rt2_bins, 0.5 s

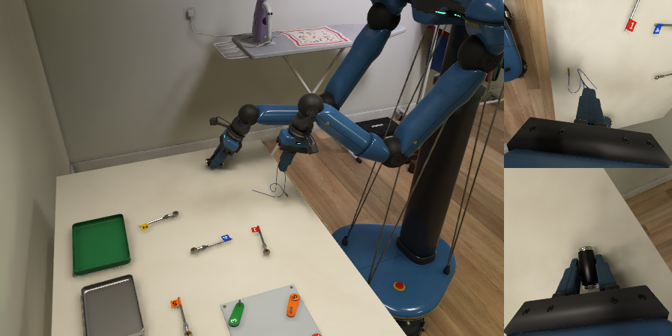R 724 -247 19, 55 -18 -82, -31 -95 0, 31. L 583 26 125, 29 -16 -94, 94 -12 31, 0. Base. Camera 1126 1072 888, -32 -77 -55, -92 39 -1

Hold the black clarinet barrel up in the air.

0 126 129 147 127 117 128 254 123 133 139 125 120 125 255 128 128 128
